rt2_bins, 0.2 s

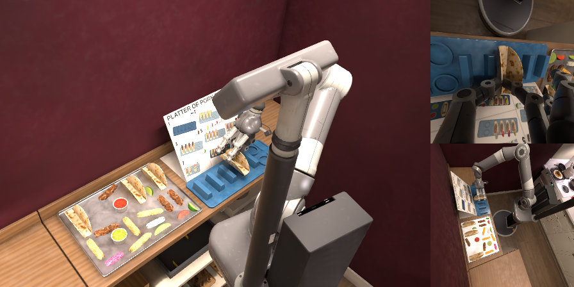R 524 -184 1005, -7 32 -95, -23 92 32, 0, tips 0 -14 175, 30 104 171, 0 8 178, -30 104 171. Base. Camera -422 524 2083, 63 -39 -67, -48 -87 5

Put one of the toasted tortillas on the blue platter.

0 127 128 119 128 129 127 255 128 128 128 128 128 128 128 128 128 128 128 128 128 128 128
